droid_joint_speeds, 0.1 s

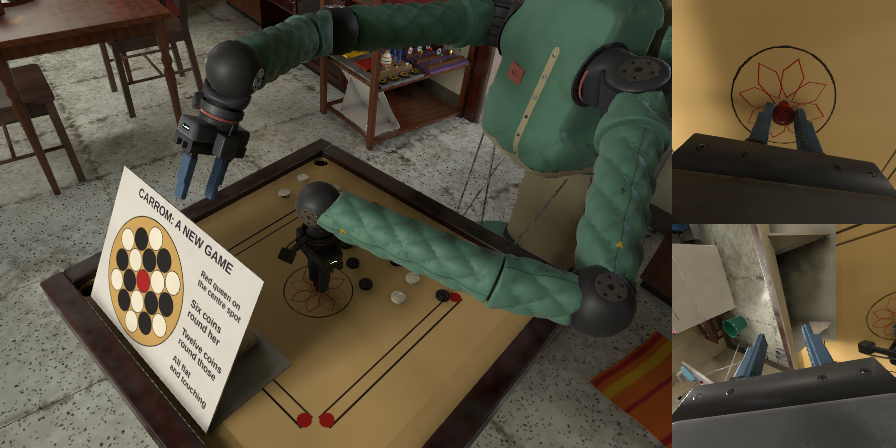R joints 96 -2 -78 51 -109 76 -60, 1036 223 308, 46 20 -87, -80 -34 -50, 50. L joints 70 44 -70 96 75 -96 58, 828 250 27, 1 0 -100, 16 -99 0, 30. Torso joints 460. Base. Camera 1083 917 819, -30 -69 -66, -92 38 2

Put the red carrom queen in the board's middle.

[0.00, 0.00, 0.00, -0.01, 0.00, 0.00, 0.00, 0.55, -0.03, -0.02, -0.01, -0.07, -0.04, 0.05, -0.05, 0.79, -0.001, 0.000, 0.000, 0.00]
